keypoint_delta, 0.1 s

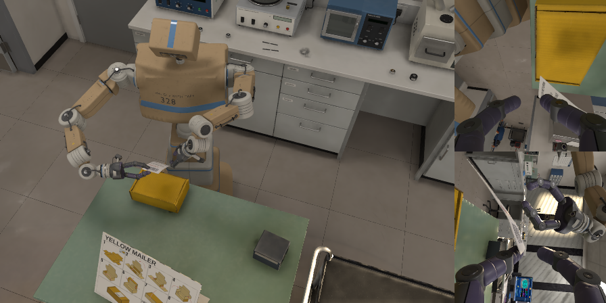R -321 1397 972, 100 3 5, 3 -100 4, 16, tips 0 -16 146, 0 16 146. L -215 1405 1043, -49 81 33, -31 19 -93, 22, tips 0 20 146, 0 -19 146. Base. Camera 2506, 1 79 61, 100 -1 0

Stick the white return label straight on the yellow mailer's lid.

R500503500t500500500i500500500 L500503500498501495501499503t500500500i500500500 B500500500
